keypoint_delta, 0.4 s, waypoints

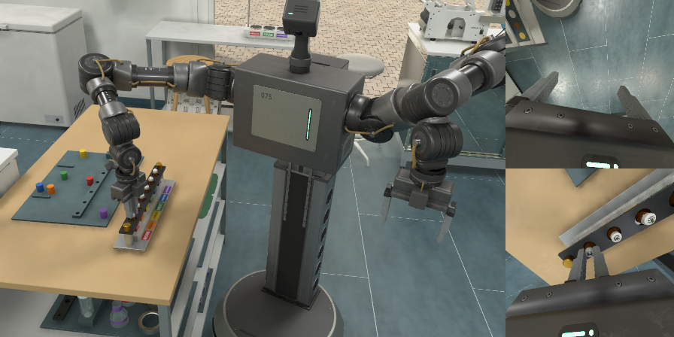R -333 887 1162, 0 100 0, 42 0 91, 14. L 369 617 790, 0 100 0, 89 0 -46, 110. Base. Camera 990, 2 52 85, 100 -4 0

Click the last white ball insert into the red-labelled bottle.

R500513501503500505497500493 L500500500 B500500500
